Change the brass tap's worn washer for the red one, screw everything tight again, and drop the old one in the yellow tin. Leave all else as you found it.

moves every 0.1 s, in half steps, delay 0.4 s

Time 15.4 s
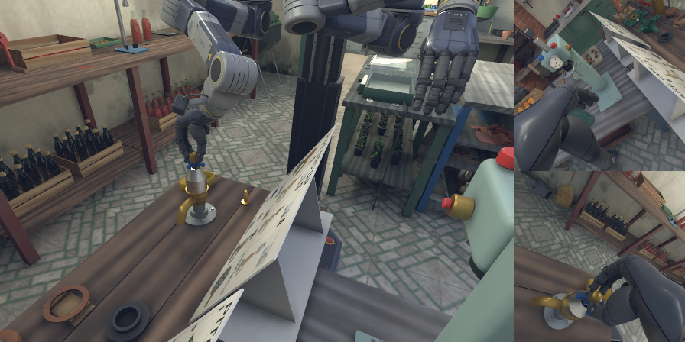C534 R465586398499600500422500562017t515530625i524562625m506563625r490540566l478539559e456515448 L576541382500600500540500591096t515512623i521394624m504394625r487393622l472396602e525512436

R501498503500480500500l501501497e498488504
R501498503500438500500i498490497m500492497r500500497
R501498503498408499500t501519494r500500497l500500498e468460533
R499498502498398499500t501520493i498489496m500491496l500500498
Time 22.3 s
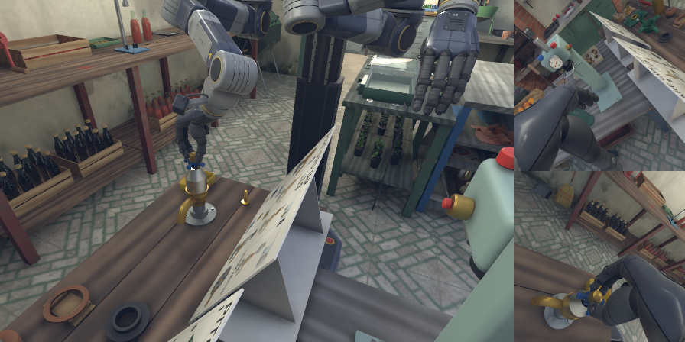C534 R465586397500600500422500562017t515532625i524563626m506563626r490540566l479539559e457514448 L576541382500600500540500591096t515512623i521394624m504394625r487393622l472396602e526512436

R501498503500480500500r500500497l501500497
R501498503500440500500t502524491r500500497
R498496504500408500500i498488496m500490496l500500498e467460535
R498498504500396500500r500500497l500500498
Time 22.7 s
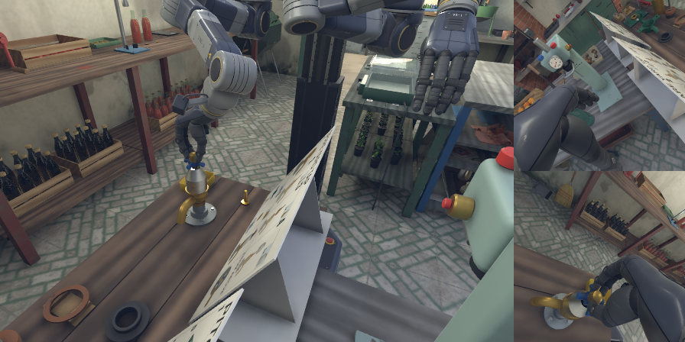C534 R465586397500600500422500562014t516533624i523561625m506561625r490540563l479539557e457514448 L576541382500600500540500591096t515512623i521394624m504394625r487393622l472396602e526512436

R498498504500396500500e453462552
R499498502498396499500r500501497l501501498
R499498502498394499500e446474571
R499498502501394498500e434504581
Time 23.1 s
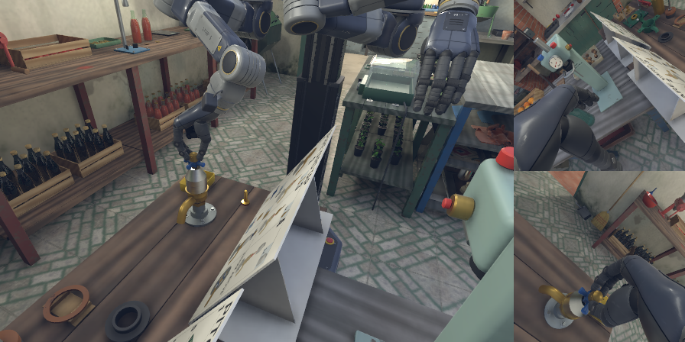C534 R465586397500600500401500516013t515533624i523561625m505561625r490540561l479539555e452509452 L576541382500600500540500591096t515512623i521394624m504394625r487393622l472396602e526512436

R499498502500400500500t502524491r500501498l500501498e424542587
R500496500498408499500
R502496501498414499500e451544574
R502496501498422499500r500502499l499501499
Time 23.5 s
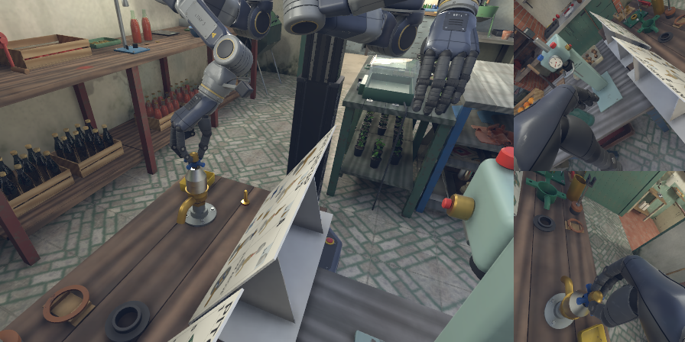C534 R465586398500600501426501432013t515533624i523561625m505561625r490541558l479540553e437503470 L576541382500600500540500591096t515512623i521394624m504394625r487393622l472396602e526512436

R500496500499430497500
R501496498499434497500
R503496499498436499500
R503496499497436501500
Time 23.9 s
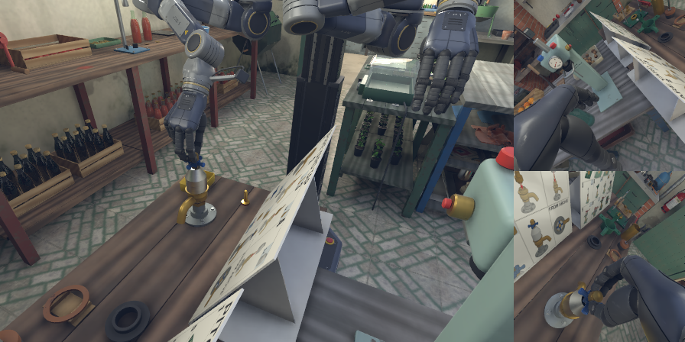C534 R465586398499600501483501401013t515534624i523561625m505561625r490542556l478541551e426511486 L576541382500600500540500591096t515512623i521394624m504394625r487393622l472396602e526512436

R503496499498436499500
R503496499498432499500
R503496499500422500500
R503496499500412500500
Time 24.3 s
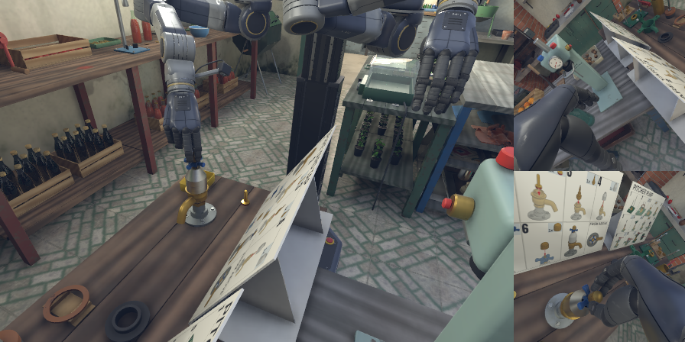C534 R465586398500600501526501403013t515533624i523561625m505561625r490543556l478542550e424516491 L576541382500600500540500591096t515512623i521394624m504394625r487393622l472396602e526512436

R503496499500404500500e529534430
R504496500500396500500
R504496500500394500500e553498399
R506496501500400500500
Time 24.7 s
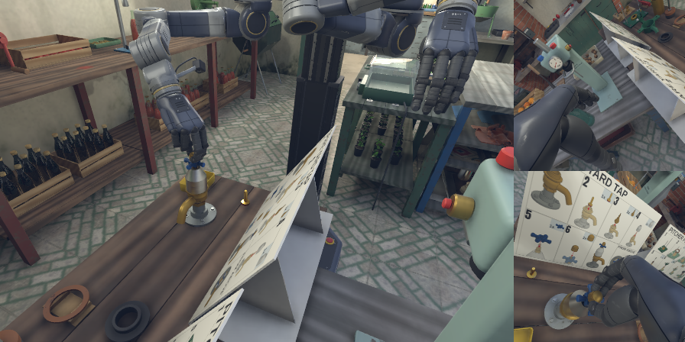C534 R464586398500600500573500431013t515533624i523561625m505561625r490543556l478542550e423531489 L576541382500600500540500591096t515512623i521394624m504394625r487393622l472396602e526512436

R506494501500438500500t501523491l501500500
R506494501502478501500
hold
hold
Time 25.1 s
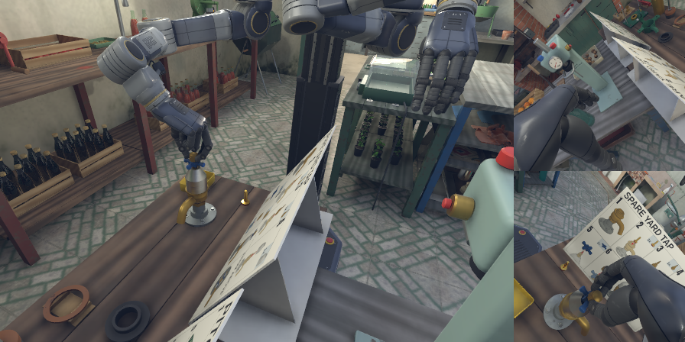C534 R464586398501600499600499510013t515533624i523562625m505561625r490543556l478542550e434535467 L575541382500600500540500591096t515512623i521394624m504394625r487393622l472396602e525512436

R505496503501496503500t500518494i499491497m500493497
Rt500506498i500497499m500498499
R505496503501502503500t500499500i500501500m500501500
R505496503502516501500t500498500i499502500m500502500e492496512
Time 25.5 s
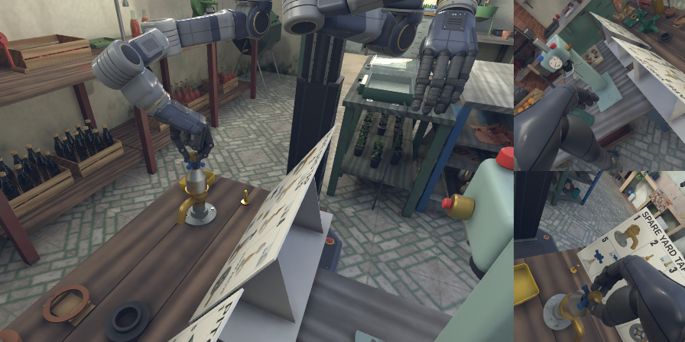C534 R464586398501600500598499519013t515533624i524561625m505561625r490543556l478542550e436535465 L575541382500600500540500591096t515512623i521394624m504394625r487393622l472396602e525512436

R505496503502552501500t500497500i499504500m500503500
R503498504502586501500t500497499i500505500m500505500e451508578
R500498504500602500500t500496500r500498504l500498504
R500498504500604500500m501503500r500499504l500499503e459490585
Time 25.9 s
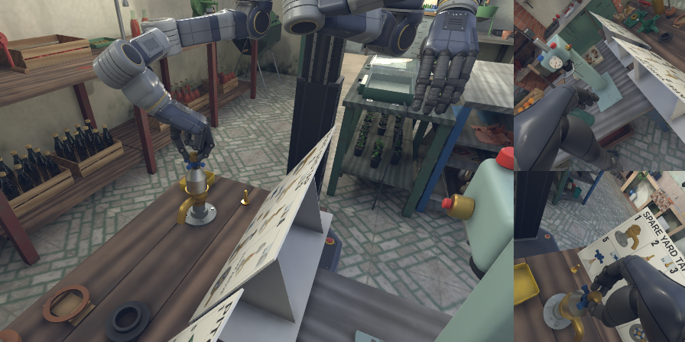C534 R465586397500600500598500518016t515531624i524562625m505562625r490543556l478542550e436535465 L576541382500600500540500591096t515512623i521394624m504394625r487393622l472396602e525512436

R503498504500596500500r500498507l501498506
R504500502500588500500l500499503e479444550
R504500500500580500500m500501500r499500504l500500502
R504500502500572500500r500500502l500500502e501424512
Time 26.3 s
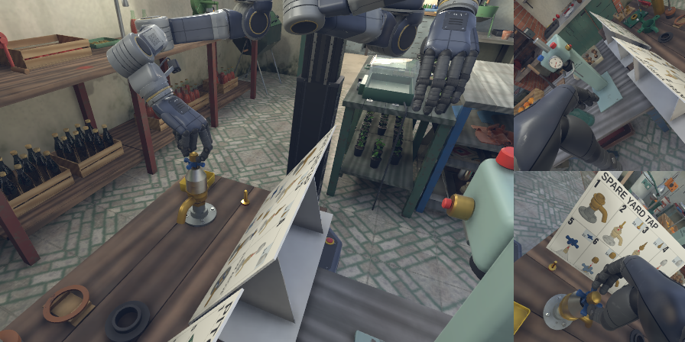C534 R465585398500600500590500456025t515527624i524567625m505566625r490542558l478541552e427536479 L576541382500600500540500591096t515512623i521394624m504394625r487393622l472396602e526512436

R504500502498566499500t500501500r500500502
R503498504500564500500e511450488
R503498504502564501500r500500502l500500502
R502500501500566500500
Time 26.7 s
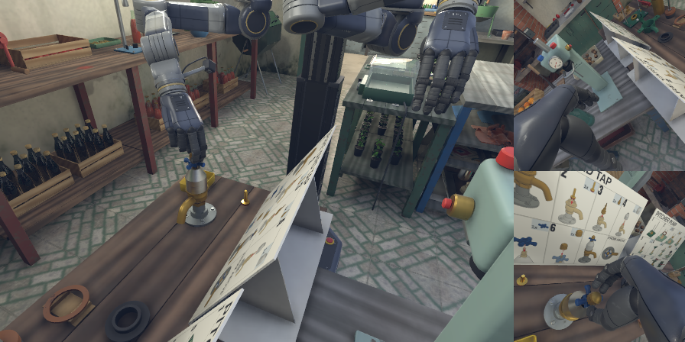C534 R465586398500600501545501411027t515525624i524568625m506568625r490541564l478540556e423524491 L576541382500600500540500591096t515512623i521394624m504394625r487393622l472396602e525511436

R503500499500572500500
R503498499500582500500
R502498501500592500500l501499500e534500428
R502498501500598500500r500499500
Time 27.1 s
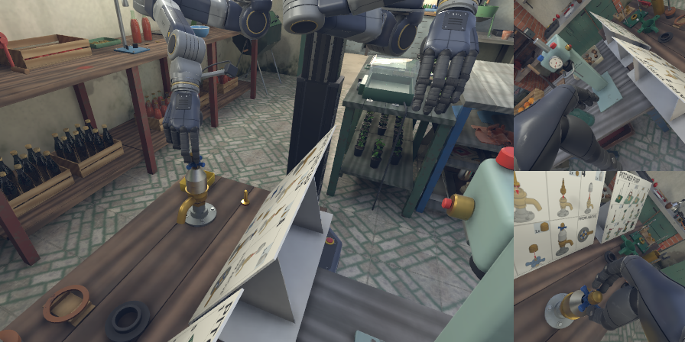C534 R465586398500600501498501400027t515526624i524568625m506568625r490541566l478540559e425512489 L576541382500600500540500591096t515512623i521394624m504394625r487393622l472396602e525511436

R502498501502604501500e552510412
R502500501502606501500
R502500501502606501500e561522419
R503500504502606501500
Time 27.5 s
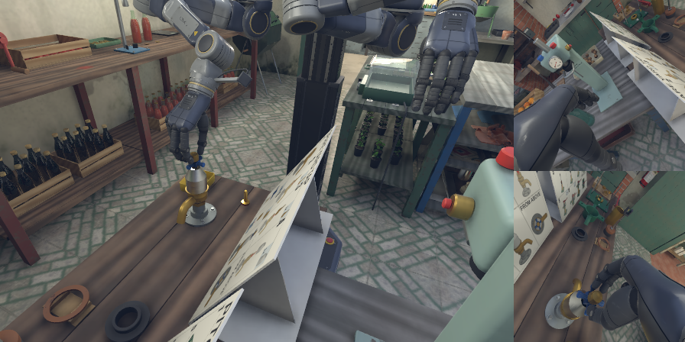C534 R465586398501600499431500427027t515526624i524568625m506568625r490541566l479539559e432511474 L576541382500600500540500591096t515512623i521394624m504394625r487393622l472396602e525512436

R504500504504606500500e564522436
R504504506504604500500e567496447
R503500504502600501500e565486457
R502496501500564500500e540494473
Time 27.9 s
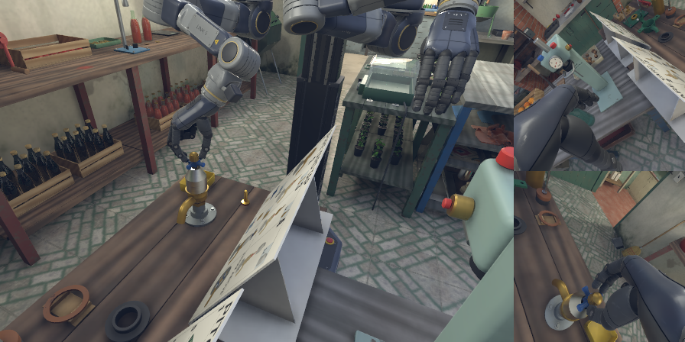C534 R465585397500600499401500489027t515526624i524568625m506568625r490540566l479539559e441514460 L576541382500600500540500591096t515512623i521394624m504394625r487393622l472396602e525512436

R502498501501522498500
hold
R500500504500500500500
hold
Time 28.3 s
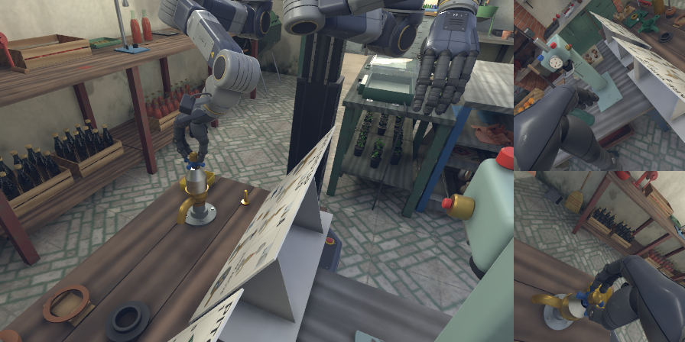C534 R465586397500600500421500561027t515526624i524568625m506568625r490540566l479539559e456514448 L576541382500600500540500591096t515512623i521394624m504394625r487393622l472396602e525512436

hold
Rt500504500i500496500m500497500
Rt500505500i500495500m500490500
Rt500505500i500495500
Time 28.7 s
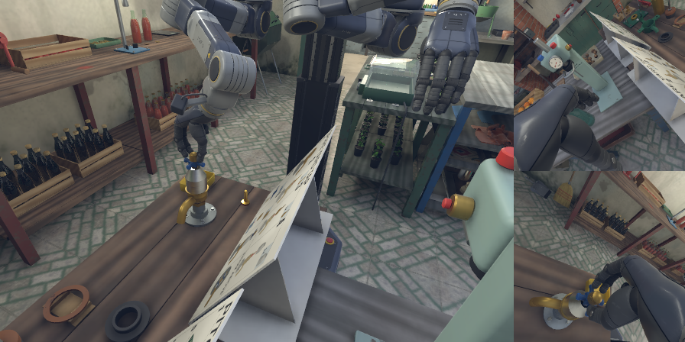C534 R465586398500600500422500563027t515526624i524568625m506568625r490540566l479539559e456514448 L576541382500600500540500591096t515512623i521394624m504394625r487393622l472396602e525512436

Rt500504500i500494500m500495500
Rt500502499i500498499
Rt501511497i499496499m500496498r500501498l500501499
R502498501t502518494i498493497m500492496r500500497l501500497
Rr500500497
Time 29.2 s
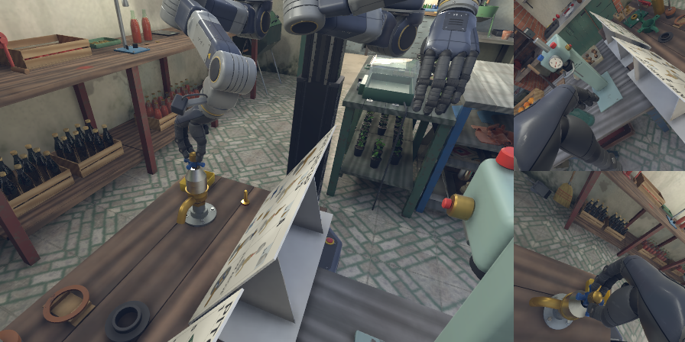C534 R465586398500600500422500563017t515530625i524563626m506561626r490540566l479539559e456514448 L576541382500600500540500591096t515512623i521394624m504394625r487393622l472396602e526512436

R501498503500496500500t502517494i499491497m499491496r500500497l501500497
R501498503498460499500r500500497l500500497e490478511
R501496503498418499500r500500497
R501496503497398501500t501517494m500490496r500500497l500500498
R499496502500396500500t501520493i498490497r500500497l500501498e458462548
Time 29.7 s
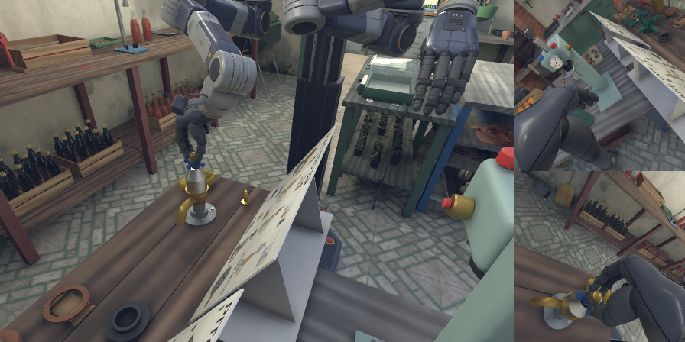C534 R465586398500600500422500563014t515532624i523561625m507560625r490540564l479539557e456514448 L576541382500600500540500591096t515512623i521394624m504394625r487393622l472396602e526512436

R500496500500396500500t501522492i498489496m500489495
R502496501498396499500t501524491m500488495r500501498l500501498e449468566
R502496501498396499500e440486575
R502498501498396499500t501524491l500501499e428526585
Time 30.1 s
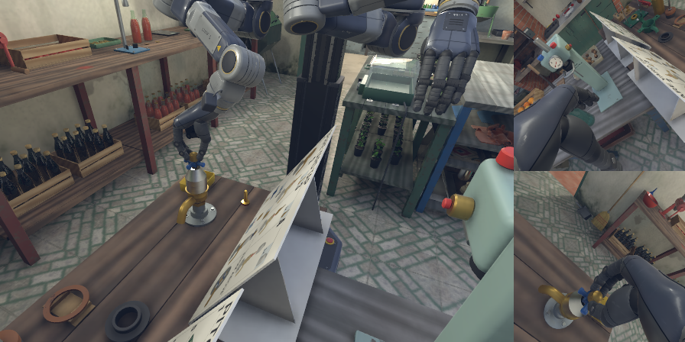C534 R465586398500600500400500506013t516532624i524561625m506560625r491540560l479539554e448506456 L576541382500600500540500591096t515512623i521394624m504394625r487393622l472396602e526512436

R504496502498404499500m499488494r499501499e430546585
R504496502498412499500e444544579
R504496500500418500500e461542563
R504496502500426500500r500501499l500501499
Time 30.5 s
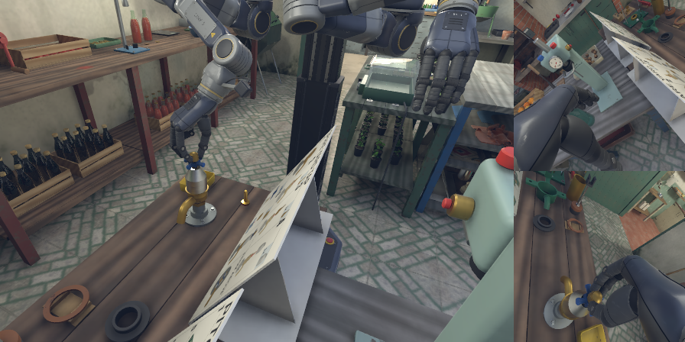C534 R465586398500600500420500440013t516532624i524560625m507560625r491541558l479540552e439502468 L576541382500600500540500591096t515512623i521394624m504394625r487393622l472396602e525512436

R504496502499432497500
R504496500498434499500
R504494500498434499500
R504494500498434499500
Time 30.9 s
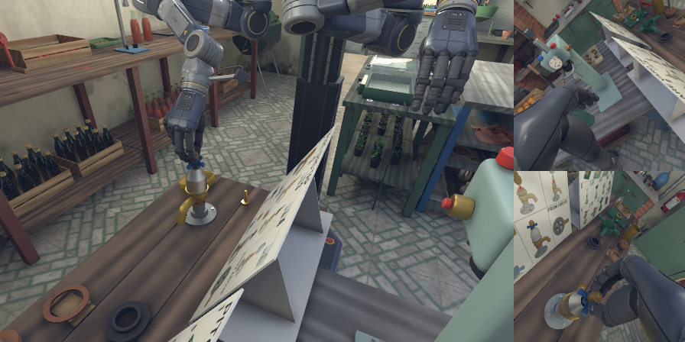C534 R465586398499600501483501401012t516532624i524560625m506560625r490541557l478541551e425513487 L576541382500600500540500591096t515512623i521394624m504394625r487393622l472396602e526512436

R504494500499432502500
R504494502499424502500
R504494502500416500500
R504494502500408500500e525540438
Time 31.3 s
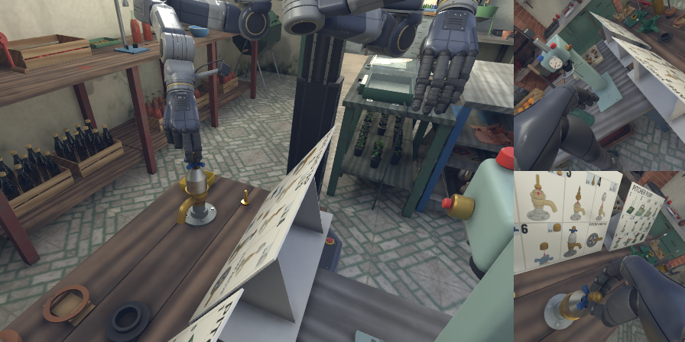C534 R465586398501600500532500405012t516532624i524560625m506560625r490542556l478542550e423523492 L575541382500600500540500591096t515512623i521394624m504394625r487393622l472396602e526512436

R504494502499398502500
R504496502499394502500e547500403
R504494502502394501500
R504494502502420501500
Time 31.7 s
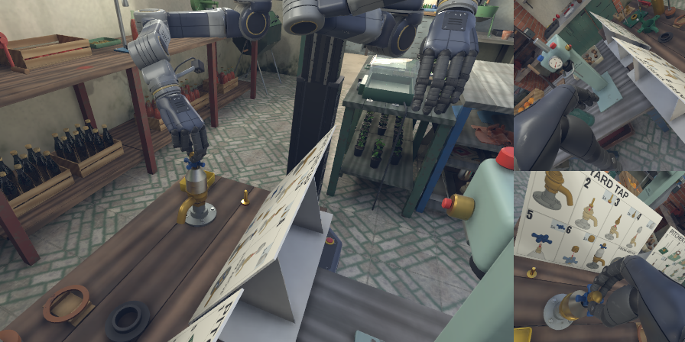C534 R465586398500600500574500433012t516532624i524560625m506560625r490542556l478542550e424534488 L576541382500600500540500591096t515512623i521394624m504394625r487393622l472396602e526512436

R505494503502464501500
Rt499523491r500501500
R503494504501498503500
hold
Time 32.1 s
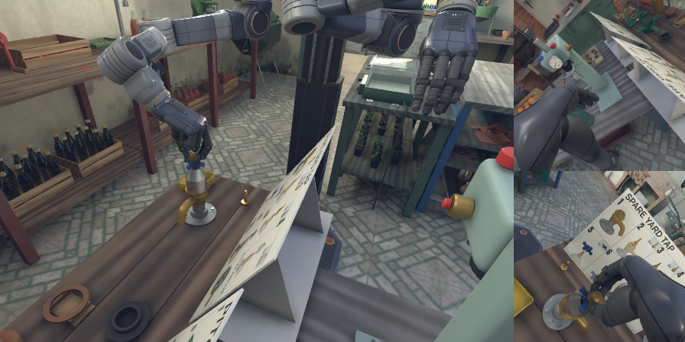C534 R465586398501600499600499504012t516533624i524560625m506560625r490542556l478542550e433536469 L576541382500600500540500591096t515512623i521394624m504394625r487393622l472396602e526512436

Rt499522491
R504494502501498503500t500511497i499495499m500494498
R503494504499496502500t501500500i500501500m500501500
R503494504500500500500t500498500i500502500m500502500
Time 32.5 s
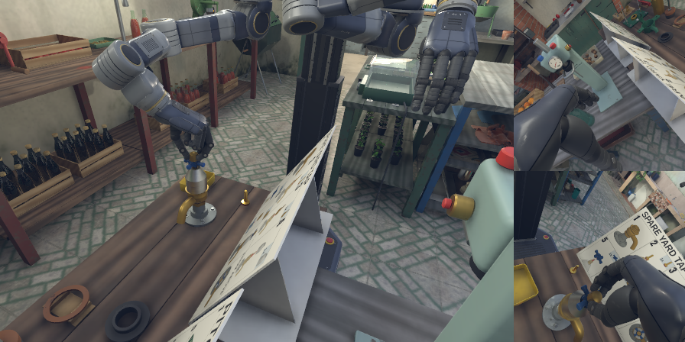C534 R465586398501600500598499519012t516533624i524560625m506559625r490543556l478542550e436535465 L575541382500600500540500591096t515512623i521394624m504394625r487393622l472396602e525512436

R504496502500508500500t500498500i500503500m500503500
R504498502500538500500t500497500i500504500m500503500e477500533
R501500503502576501500t499496500i500505500m500506500r500498502l500499502
R500500504502598501500t499496500r500497504l500499503e449504586
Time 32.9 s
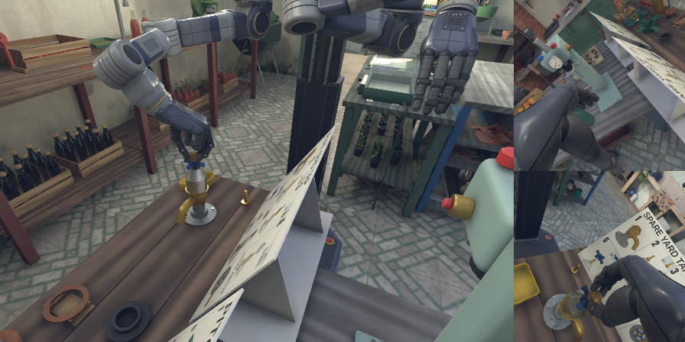C534 R465586398500600500598500521014t516531624i524561625m506560626r490543556l478542550e437535464 L576541382500600500540500591096t515512623i521394624m504394625r487393622l472396602e526512436

R500498504500604500500t499498500r500497505l501498506
R501498503498600499500i499501500r500499506l501499503e466482577
R504498502498590499500l500500502e475454562
R504500502500582500500r500501503l500500502
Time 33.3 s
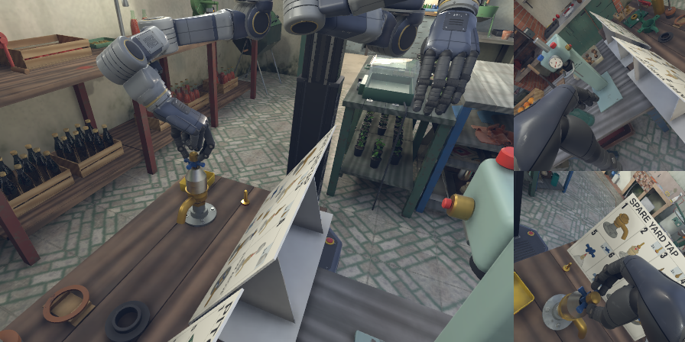C534 R465585397500600500600500491022t516527625i524565625m506564625r490543557l478542551e431535472 L576541382500600500540500591096t515512623i521394624m504394625r487393622l472396602e526512436

R504500502500574500500r500500502e497426519
R504500502498568499500r500500502
R502498501500564500500l500500502e511436492
R504500502500564500500e512466481
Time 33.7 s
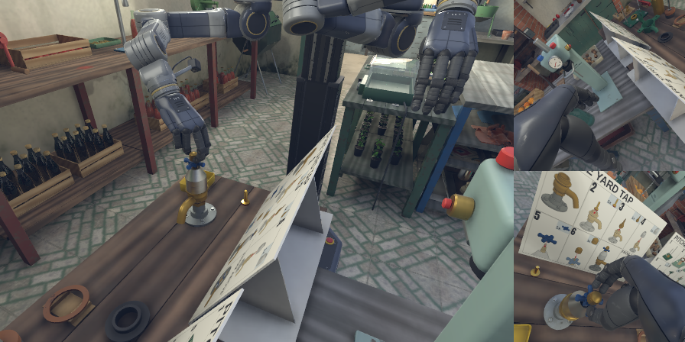C534 R465585398500600500562500421027t515525625i524568625m506567625r490540564l478540556e423526490 L576541382500600500540500591096t515512623i521394624m504394625r487393622l472396602e526512436

R504500502500568500500
R502498501500570500500
R502498501500576500500l501499501
R502498501500588500500e529496434
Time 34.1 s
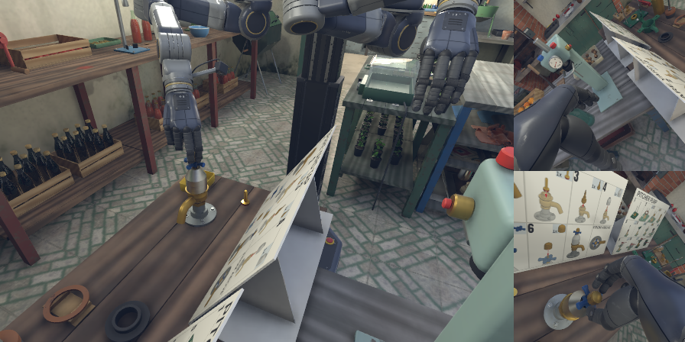C534 R465586398500600500515500401027t515525625i523568625m506567625r490540566l478540558e425513490 L576541382500600500540500591096t515512623i521394624m504394625r487393622l472396602e526512436

R503498499500596500500
R503498499502602501500e550506411
R502500501502606501500
R502500501502606501500e560518416
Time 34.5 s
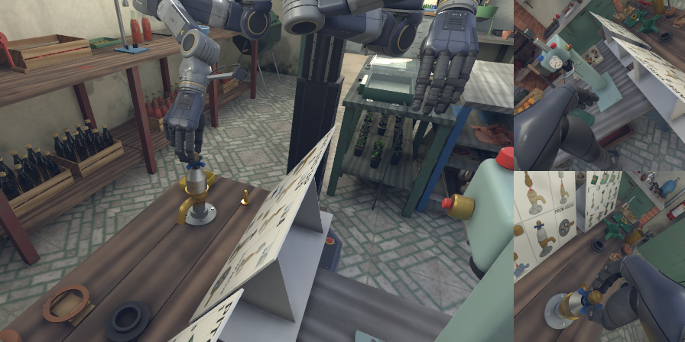C534 R465586398500600500461500408027t515525625i523568625m506567625r490540566l479539559e429511480 L576541382500600500540500591096t515512623i521394624m504394625r487393622l472396602e526512436

R503500504502604501500
R504500504503604499500e563520433
R504502504503606499500e567502442
R503500504503606499500e570486450
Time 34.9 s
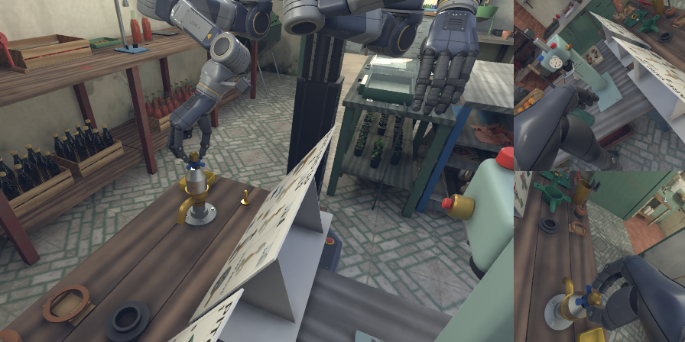C534 R465585397500600499408500462027t515525625i523568625m506567625r490540566l479539560e440513462 L576541382500600500540500591096t515512623i521394624m504394625r487393622l472396602e525512436

R501498503502580501500e556484465
R502496501500538500500
hold
hold
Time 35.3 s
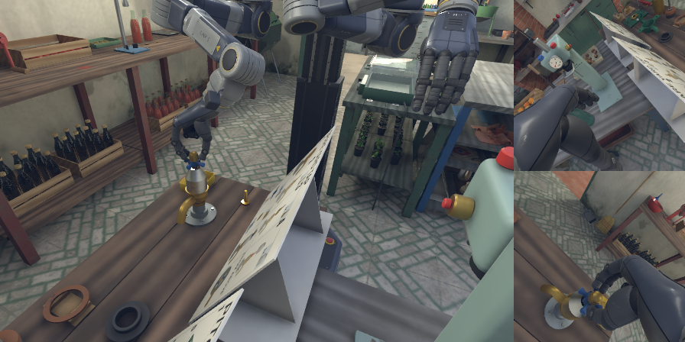C534 R465586398500600500408500540027t515525625i523568625m506567625r490540566l479539560e454514450 L576541382500600500540500591096t515512623i521394624m504394625r487393622l472396602e526512436

hold
hold
Rt500505500i500497500m500496500
Rt500506500i500490500m500495500
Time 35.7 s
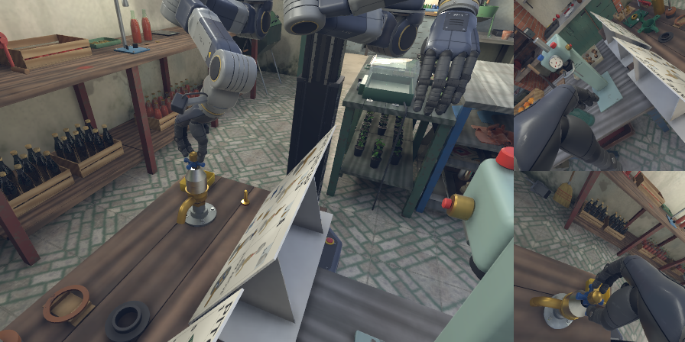C534 R465585398500600500422500563027t515525625i523568625m506568625r490540566l479539560e457513448 L576541382500600500540500591096t515512623i521394624m504394625r487393622l472396602e526512436

Rm500495500
Rt500505500i500495500m500495500
Rt500501500m500499500
Rt501511497i499495498m500496498r500500499l500500499
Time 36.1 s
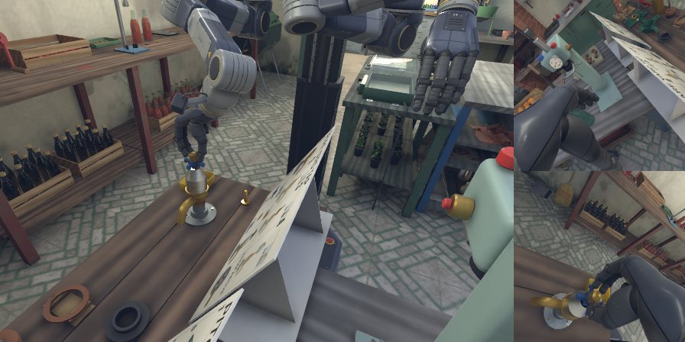C534 R465585398500600500422500563024t515527625i523566625m506566625r490540566l479539560e457513448 L576541382500600500540500591096t515512623i521394624m504394625r487393622l472396602e526512436

Rt502518494i498491497m500493497r500500497l500500497
Rt502519493i498490496m500493496l501500497
R501500503500492500500i498489497m499492497r500500497
R501498503500456500500r500500497l501501497
R501498503500416500500e475462528
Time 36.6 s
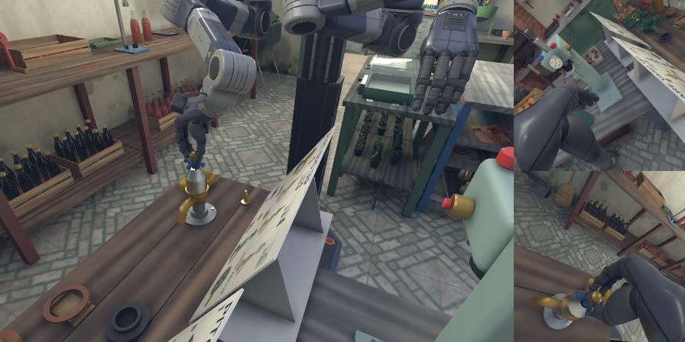C534 R465585398500600500422500563015t515531625i524561626m506561625r490540565l479539559e457513448 L576541382500600500540500591096t515512623i521394624m504394625r487393622l472396602e526512436

R501498503498398499500t501518494i498488496m500492497r500500497
R499498502498396499500t500521493i498487495m500491496r500500497l500500498e457460550
R499498502500396500500t500523492i498486495m500490496l500500498
R501498503500396500500t501525491i498486495r500501498l500500498e436490568
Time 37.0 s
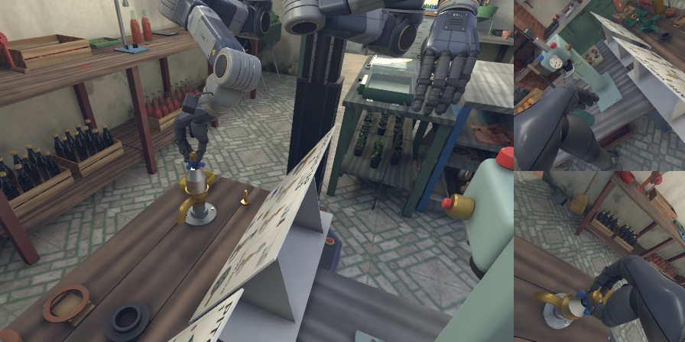C534 R465586397500600500406500533013t516533624i524561626m505560625r491540561l479540555e454509451 L576541382500600500540500591096t515512623i521394624m504394625r487393622l472396602e526512436

R501498503498396499500r499501498l500501498
R502498501498396499500e428528585
R502498501498400499500e428554589
R502498501499404497500r500502499l500501499
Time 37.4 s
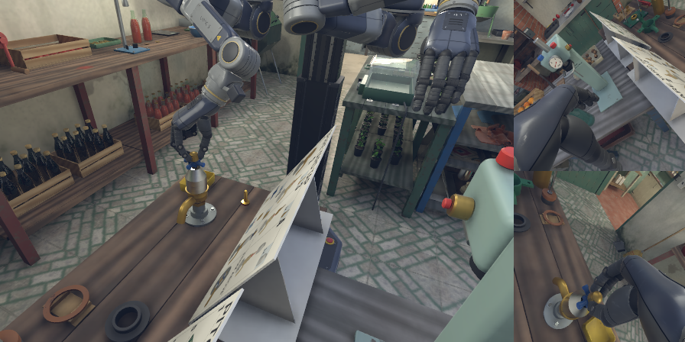C534 R465586398500600501411500455012t516532624i524560626m505560625r491540558l479540553e442502464 L576541382500600500540500591096t515512623i521394624m504394625r487393622l472396602e526512436

R502498501498416499500t500523491
R502498501498428499500
R503498499500434500500
R503496499498436499500
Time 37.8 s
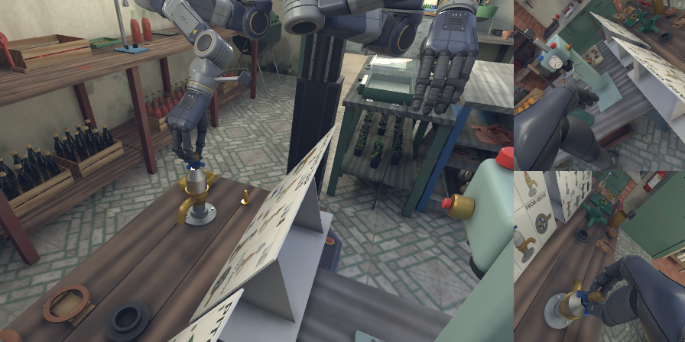C534 R465586398500600501458501409012t516533624i524560626m505560625r490541557l479541551e431508478 L576541382500600500540500591096t515512623i521394624m504394625r487393622l472396602e526512436

R503496499498436499500
R503496499497436501500
R503496499499432502500t501522492i497488496m501491496
R502496501500424500500
